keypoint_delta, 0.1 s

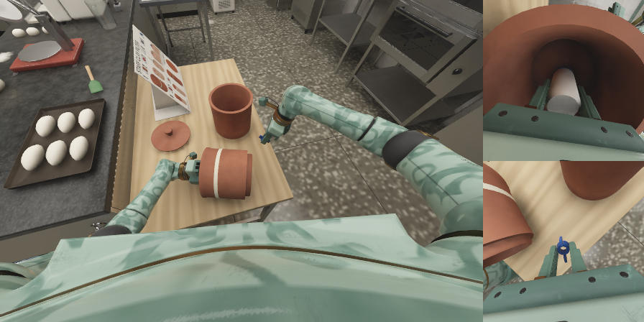R 96 527 395, -32 95 3, 34 9 94, 23. L -74 558 252, 100 0 -7, 0 -100 0, 49. Base. Camera 649, 0 88 48, 100 0 0

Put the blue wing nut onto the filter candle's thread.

R521487478473487522458486478 L502500500500510500500490500 B500500500
